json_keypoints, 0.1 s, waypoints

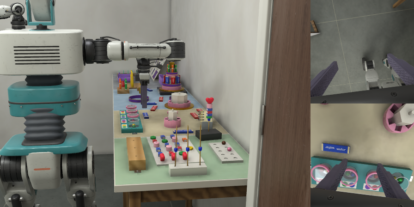R 339 -437 95, -1 1 -100, -100 1 1, 76. L 406 172 312, 0 0 -100, 0 -100 0, 128. Base. Camera -1486 -282 556, 96 -11 -24, -12 -99 0
{"right": {"points": [339.8, -438.0, 214.9, 386.7, -437.5, 94.5, 291.0, -436.9, 95.3]}, "left": {"points": [405.9, 171.9, 431.7, 406.2, 97.8, 311.7, 405.8, 245.8, 311.6]}, "base": [0.0, 0.0, 0.000]}

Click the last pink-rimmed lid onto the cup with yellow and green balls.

{"right": {"points": [385.1, -495.3, 215.5, 433.3, -495.3, 95.6, 337.5, -495.4, 95.4]}, "base": [0.4, 0.0, 0.000]}
